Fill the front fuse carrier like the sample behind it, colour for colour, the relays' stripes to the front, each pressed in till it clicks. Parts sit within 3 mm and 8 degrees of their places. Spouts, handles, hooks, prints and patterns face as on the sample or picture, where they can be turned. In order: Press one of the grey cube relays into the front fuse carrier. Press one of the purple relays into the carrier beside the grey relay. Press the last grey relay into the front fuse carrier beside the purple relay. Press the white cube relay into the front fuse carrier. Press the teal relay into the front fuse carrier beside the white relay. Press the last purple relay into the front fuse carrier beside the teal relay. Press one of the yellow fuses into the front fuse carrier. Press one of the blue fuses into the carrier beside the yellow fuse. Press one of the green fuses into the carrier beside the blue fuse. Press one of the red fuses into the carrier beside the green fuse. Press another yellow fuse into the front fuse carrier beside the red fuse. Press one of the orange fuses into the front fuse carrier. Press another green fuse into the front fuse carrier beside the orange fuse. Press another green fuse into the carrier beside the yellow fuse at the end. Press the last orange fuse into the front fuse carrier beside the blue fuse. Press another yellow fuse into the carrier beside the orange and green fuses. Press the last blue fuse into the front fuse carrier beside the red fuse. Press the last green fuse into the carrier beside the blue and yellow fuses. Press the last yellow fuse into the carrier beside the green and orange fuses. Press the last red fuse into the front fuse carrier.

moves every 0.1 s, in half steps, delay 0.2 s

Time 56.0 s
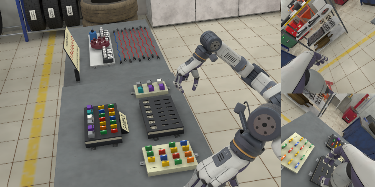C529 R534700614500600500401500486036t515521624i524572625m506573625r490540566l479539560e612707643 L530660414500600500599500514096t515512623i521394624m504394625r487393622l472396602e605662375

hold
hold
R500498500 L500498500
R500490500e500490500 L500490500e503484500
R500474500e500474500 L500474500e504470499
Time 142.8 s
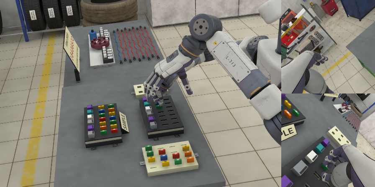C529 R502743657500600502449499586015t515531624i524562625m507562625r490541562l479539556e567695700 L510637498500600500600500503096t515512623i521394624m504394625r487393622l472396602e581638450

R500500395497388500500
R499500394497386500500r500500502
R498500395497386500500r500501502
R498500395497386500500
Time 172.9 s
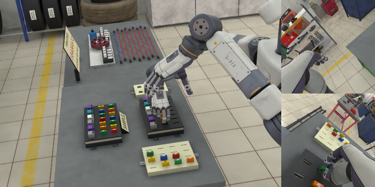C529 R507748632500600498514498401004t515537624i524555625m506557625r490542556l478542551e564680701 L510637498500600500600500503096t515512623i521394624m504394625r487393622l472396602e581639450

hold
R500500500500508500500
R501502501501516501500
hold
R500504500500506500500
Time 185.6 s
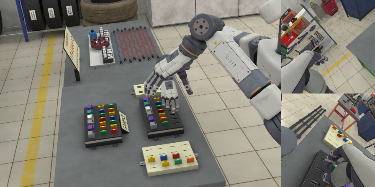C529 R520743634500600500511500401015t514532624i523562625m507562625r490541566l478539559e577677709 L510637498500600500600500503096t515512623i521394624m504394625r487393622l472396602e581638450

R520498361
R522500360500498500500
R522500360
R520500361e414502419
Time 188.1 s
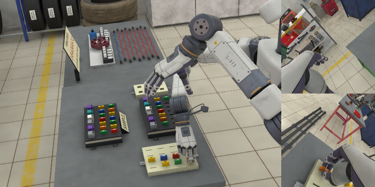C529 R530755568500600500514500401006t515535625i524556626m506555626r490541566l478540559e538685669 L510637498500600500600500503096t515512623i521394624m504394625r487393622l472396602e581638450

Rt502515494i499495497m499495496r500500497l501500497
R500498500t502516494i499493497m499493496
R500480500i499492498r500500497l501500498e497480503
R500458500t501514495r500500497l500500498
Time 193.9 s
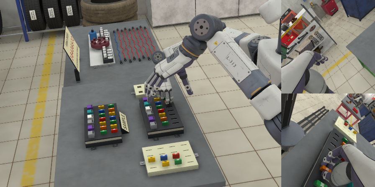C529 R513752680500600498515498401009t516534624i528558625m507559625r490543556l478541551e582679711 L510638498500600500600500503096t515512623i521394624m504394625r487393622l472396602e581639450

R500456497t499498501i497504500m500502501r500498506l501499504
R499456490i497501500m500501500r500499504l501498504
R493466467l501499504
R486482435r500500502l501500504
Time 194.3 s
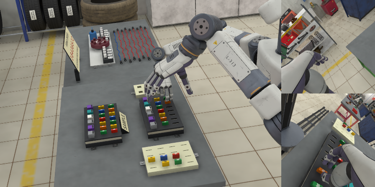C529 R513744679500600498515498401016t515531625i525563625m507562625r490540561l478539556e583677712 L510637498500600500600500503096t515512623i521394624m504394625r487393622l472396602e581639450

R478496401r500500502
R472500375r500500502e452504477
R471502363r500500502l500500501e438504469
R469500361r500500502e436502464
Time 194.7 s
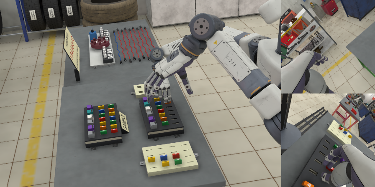C529 R509743662500600498515498401016t515531625i524562625m507562625r490540563l479539559e577677709 L510637498500600500600500503096t515512623i521394624m504394625r487393622l472396602e581638450

R471500363r500500502e434506459
R471500360e428506450
R472500361500502500500e427506443
R471500363e422504433
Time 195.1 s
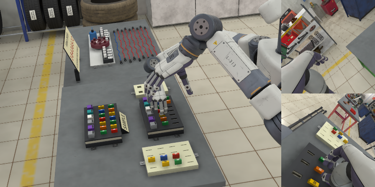C529 R504743635500600498515498401016t515531625i524562625m507562625r490540566l479539560e563678701 L510637498500600500600500503096t515512623i521394624m504394625r487393622l472396602e581638450

R469498361501500501500
R471500363
R471500363
R471502363e437500405
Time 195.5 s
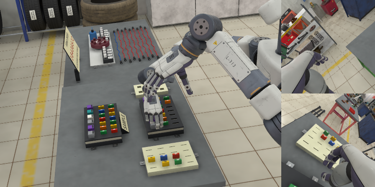C529 R498743608500600500515500401016t515531625i524562625m507562625r490540566l479539560e548679686 L510637498500600500600500503096t515512623i521394624m504394625r487393622l472396602e581639450

R472500367
R474500374
R478506398500502500500
R486516432
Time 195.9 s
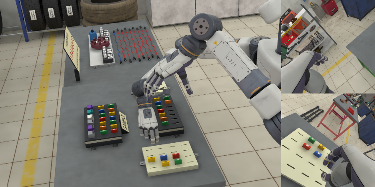C529 R492743579500600500515500401016t515531625i524562625m507562625r490540566l479539560e536680666 L510637497500600500600500503096t515512623i521394624m504394625r487393622l472396602e581638450

R493532467
R497550489e497524480
R500554500e500524489
R501546501
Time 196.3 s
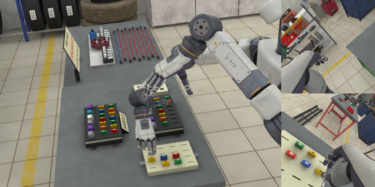C529 R490749572501600500514500401016t515531625i524562625m507562625r490540566l479539560e533684657 L510637497500600500600500503096t515512623i521394624m504394625r487393622l472396602e581638450

R500528500
hold
hold
R500500500
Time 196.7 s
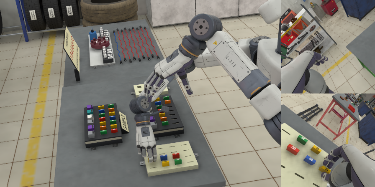C529 R490755572500600500514500401016t515531625i524562625m507562625r490540566l479539560e534687656 L510637497500600500600500503096t515512623i521394624m504394625r487393622l472396602e581638450

hold
Rt500506500i500496501m500496501
hold
Rt500506500i499495500m500495500
Rt500506499i499493499m500494499
Rt500501499m500499499
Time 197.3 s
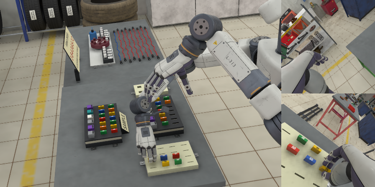C529 R490755572500600500514500401008t515536625i524559626m507559626r490540566l479539560e534687656 L510637498500600500600500503096t515512623i521394624m504394625r487393622l472396602e581638450

Rt501507498i499497499m499497499l500500499
Rt502514495i499496498m499495497r500500497l500500497
Rt502519493i499494497m499493496l501500497
R500496500t502517494i499492497r500500497
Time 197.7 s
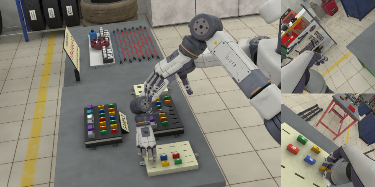C529 R490755572500600500514500401005t515536625i524557626m506557625r490540566l479539559e534687656 L510637498500600500600500503096t515512623i521394624m504394625r487393622l472396602e581638450

R500478500m500492497r500500497l501501498
R500456503l500500498
R501436507r500500497l500500498
R506428517r500500497l500500498e503456528
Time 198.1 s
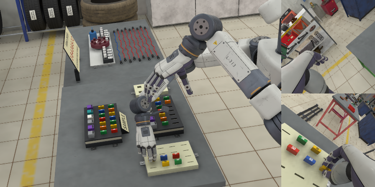C529 R490751572500600500514500401004t515538624i524557626m507557625r490540561l479540555e533685657 L510637498500600500600500503096t515512623i521394624m504394625r487393622l472396602e581638450

R511438545e513458550
R519458579r500501498l500501498e528468576
R526478612
R532492629
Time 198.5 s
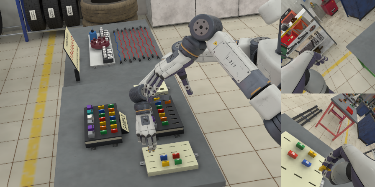C529 R492739580500600500514500401004t515538624i524557626m507557626r491540558l479540553e536677666 L510637497500600500600500503096t515512623i521394624m504394625r487393622l472396602e581638450

R533498636r499501499l500501499e566500603
R533502636e572498595
R533502636499500499500e575492589
R533502636r500501499
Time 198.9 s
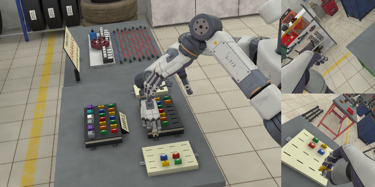C529 R498738603500600499514499401004t515538624i524557626m507557626r490541557l478541552e548677687 L510637498500600500600500503096t515512623i521394624m504394625r487393622l472396602e581638450

R533500636
R533498636
R535500637e582492557
R533500636500502500500e579492548
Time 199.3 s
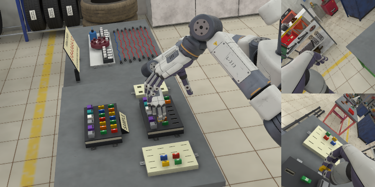C529 R504738630500600498514498401004t515538624i524557626m507557626r490542556l478541551e564677702 L510637498500600500600500503096t515512623i521394624m504394625r487393622l472396602e581639450

R533500636e575490541
R532504629e566494533
R525506608e551494523
R519514582
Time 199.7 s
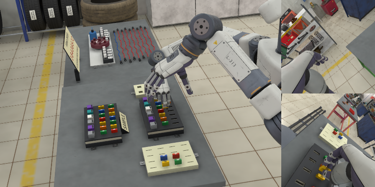C529 R512739660500600498513498401004t515538624i524557626m507557626r490542556l478541551e580675711 L510637497500600500600500503096t515512623i521394624m504394625r487393622l472396602e581638450

R513528547
R506542520
R501542504
R499532501
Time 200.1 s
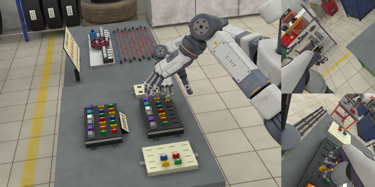C529 R515743671500600498513498401004t515538624i524557626m507557626r490542556l478541551e584676712 L510637498500600500600500503096t515512623i521394624m504394625r487393622l472396602e581639450

R499518499
hold
hold
hold
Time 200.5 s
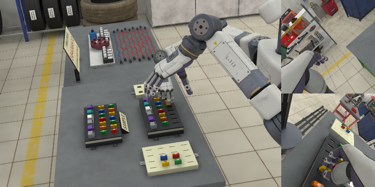C529 R515748671500600498513498401004t515538624i524557626m507557626r490542556l478541551e583677712 L510637498500600500600500503096t515512623i521394624m504394625r487393622l472396602e581639450

R500500500497502500500
R500502503496504501500
R500506503496504501500
R500508500
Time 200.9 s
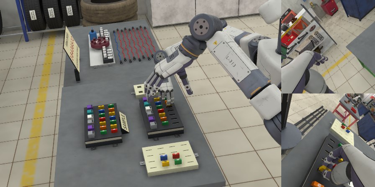C529 R515748671500600497512497401004t515538624i524557626m507557626r490542556l478541551e583677712 L510637497500600500600500503096t515512623i521394624m504394625r487393622l472396602e581639450

R500510500
R500510500
R500508500
hold
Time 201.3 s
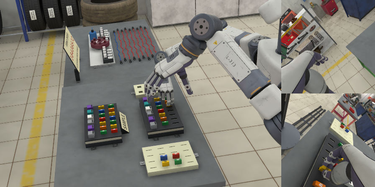C529 R515750671499600496511496401004t515538624i524557625m507557626r490542556l478541551e584678712 L510637498500600500600500503096t515512623i521394624m504394625r487393622l472396602e581639450

hold
hold
R501514501t504525489i497487495m498487493
R501522501t506537480i496481491m498481489
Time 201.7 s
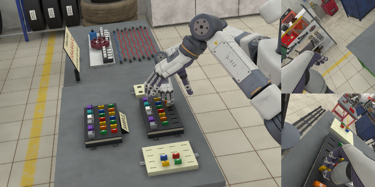C529 R515750671499600496511496401004t515538624i524557625m507557626r490542556l478541551e583678712 L510637497500600500600500503096t515512623i521394624m504394625r487393622l472396602e581639450

R501528504t507539478i495480490m498480488r500501500
R501530504i493481491
R503530506i490483492m500482490
Rt505540477i491484492
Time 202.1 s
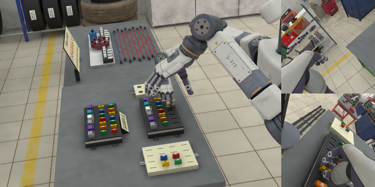C529 R515752671499600496511496401002t516538624i529554625m506556624r490543556l478541551e583678712 L511637497500600500600500503096t515512623i521394624m504394625r487393622l472396602e581639450

hold
R501522504i494481491r500500499
hold
R503518503t502521491i496490496m500490495
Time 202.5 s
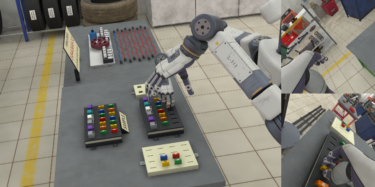C529 R515752671499600496511496401002t515539624i527556625m505557625r490543556l478541551e583679712 L511637497500600500600500503096t515512623i521394624m504394625r487393622l472396602e581639450

R503512503t499500500i498500500m500500501r500500501
R503506503t499498500i498503500m500502500
R501502501t500497500i499504500m499504500
R500488500t500494500i499505500m500505499r500499502l500499501
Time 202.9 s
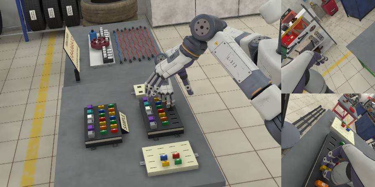C529 R515752671499600496511496401006t514537624i527558625m506559625r490543557l478541551e583679712 L510637497500600500600500503096t515512623i521394624m504394625r487393622l472396602e581639450

R500470500t501493500i498504500m500505500l500499504
R499456496t500496500i498502500m501501500r500498506l500499503
R500454489l501499505
R496466465i499500500r500499504
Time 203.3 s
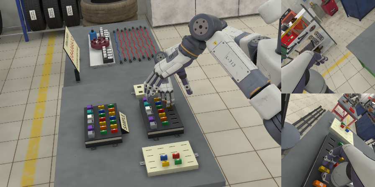C529 R515746671499600496511496401017t515531624i525562625m506563625r490541561l478540555e584677712 L510637498500600500600500503096t515512623i521394624m504394625r487393622l472396602e581639450

R492482432r500500502l501499504e475492491
R486496398501498499500r500500502l500500502
R485500374r500500502
R484500361l500500501
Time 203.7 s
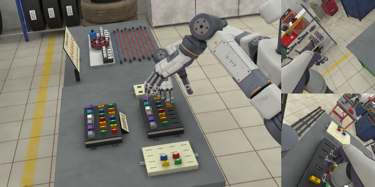C529 R513743656500600497512497401016t515531624i524562625m506562625r490540565l479539559e581676711 L510637498500600500600500503096t515512623i521394624m504394625r487393622l472396602e581638450

R482500357500500500500e431508462
R482500357501498501500e421502452
R484500356e420504445
R484500359e420506436
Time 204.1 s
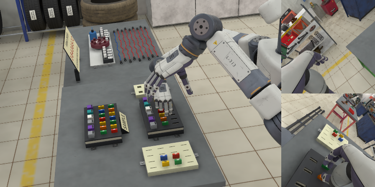C529 R509743628500600498513498401016t515531624i524562625m506562625r490540566l479539560e567677703 L510637498500600500600500503096t515512623i521394624m504394625r487393622l472396602e581638450

R484500359500500500500e418504426
R484500359501500499500e417502416
R484500359503498500500e420500408
R484498364e430500406
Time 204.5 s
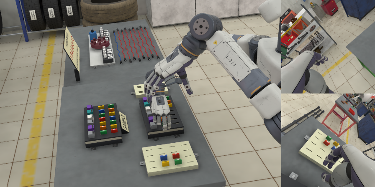C529 R506743600501600499513499401016t515531624i524562625m506562625r490540566l479539560e550678689 L510638498500600500600500503096t515512623i521394624m504394625r487393622l472396602e581638450

R485500371e438500404
R488506394e452506415
R492516429e472510443
R496532465e486518466
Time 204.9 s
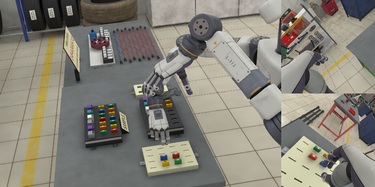C529 R504743579500600500514500401016t515531624i524562625m506562625r490540566l479539560e538678671 L510637497500600500600500503096t515512623i521394624m504394625r487393622l472396602e581638450

R497550489e494528480
R500554497e499530487
R501546501e500528492
R500528500e500516494
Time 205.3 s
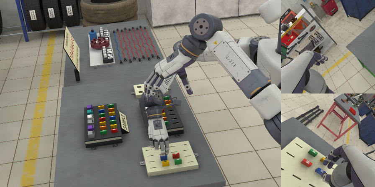C529 R503752574500600500514500401016t515531624i524562625m506562625r490540566l479539560e536683665 L510637498500600500600500503096t515512623i521394624m504394625r487393622l472396602e581638450

hold
hold
hold
Rt500503500i500496500m500496500
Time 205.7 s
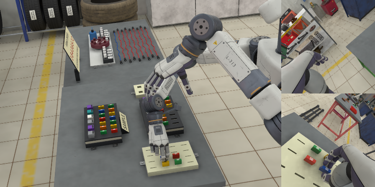C529 R503755574500600500514500401016t515531624i524562625m506562625r490540566l479539560e536685665 L510637498500600500600500503096t515512623i521394624m504394625r487393622l472396602e581638450

hold
Rt500503500i500495500m500496500
Rt500503500i500495500m500496500
Rt500503500i500495500m500496500
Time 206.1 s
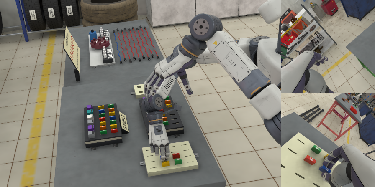C529 R503755574500600500514500401009t515534624i524558625m506558625r490540566l479539560e536685665 L510637498500600500600500503096t515512623i521394624m504394625r487393622l472396602e581638450

Rt500499500i500495500m500495500
Rt501503499i499498499m500499499
Rt501510497i498497498m500498498r500500498l500500498
Rt502517494i498495497m500496497r500500497
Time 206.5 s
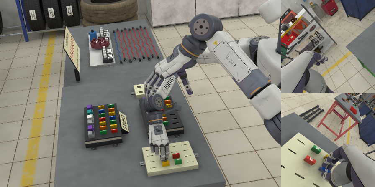C529 R503755574500600500514500401007t515533624i524555625m506555625r490540566l479539560e536685665 L510637497500600500600500503096t515512623i521394624m504394625r487393622l472396602e581638450

Ri499494497m500494497l501500497
R500496500t501513496i499492497r500500497
R500478500m499493497r500500497l501501497
R501456501
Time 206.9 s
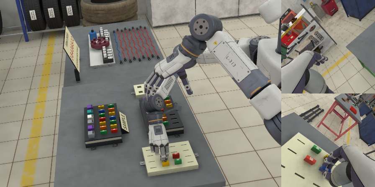C529 R503755574500600500514500401004t515537623i524556625m507556625r491540562l479539557e536685665 L510637498500600500600500503096t515512623i521394624m504394625r487393622l472396602e581638450

R501436507r500500497l500500498
R504428518l500500498
R507438550i498493498r499501497l500500498e518464547
R511458582e532472567
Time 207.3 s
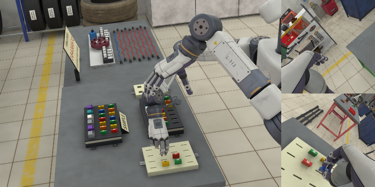C529 R504742576500600500514500401004t515536624i524555625m506556625r491540559l479540553e537679668 L510637497500600500600500503096t515512623i521394624m504394625r487393622l472396602e581638450

R517480613l500501498e553486591
R519492630e565498594
R521500637r500501499l500501499e576498596
R521500640499500499500e579496588
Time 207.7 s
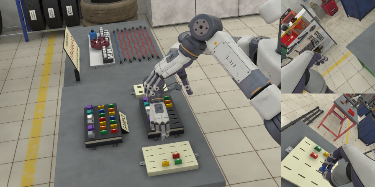C529 R507738599500600499514500401004t515536624i524555626m506556625r490541557l479541551e546676684 L510637498500600500600500503096t515512623i521394624m504394625r487393622l472396602e581638450

R522502639e585500580
R519498639r500502499e583498570
R521500637e582498560
R521502640e580500553
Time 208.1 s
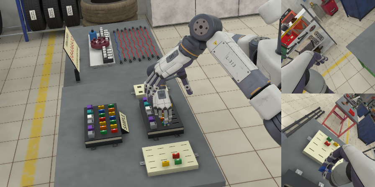C529 R510738623500600498514498401004t515536624i524555626m506556625r490542556l478541551e563675701 L510637498500600500600500503096t515512623i521394624m504394625r487393622l472396602e581638450

R519500636500502500500e579494546
R518502632e569492536
R517506610
R512512583
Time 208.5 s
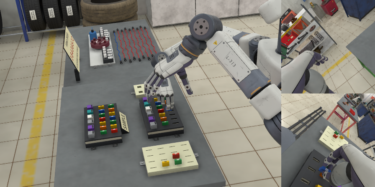C529 R515738653499600498513498401004t515536624i524555626m506556625r490543556l478541551e578675710 L510637498500600500600500503096t515512623i521394624m504394625r487393622l472396602e581638450

R507530550
R503542523
R499542504
R499532499
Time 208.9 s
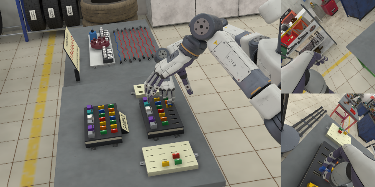C529 R516745662500600498513498401004t515536624i524555626m506556625r490543556l478541551e583676712 L510637498500600500600500503096t515512623i521394624m504394625r487393622l472396602e581638450

R500518500500500500500
hold
hold
hold
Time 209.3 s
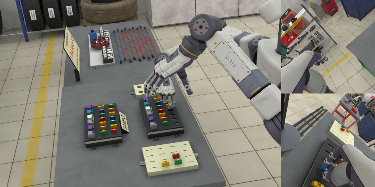C529 R516748662500600498513498401004t515536624i524555626m506556625r490543556l478541551e582677712 L510637498500600500600500503096t515512623i521394624m504394625r487393622l472396602e581638450

hold
R500500497501500499500
hold
R500502497501502499500
R501504499
R501506499
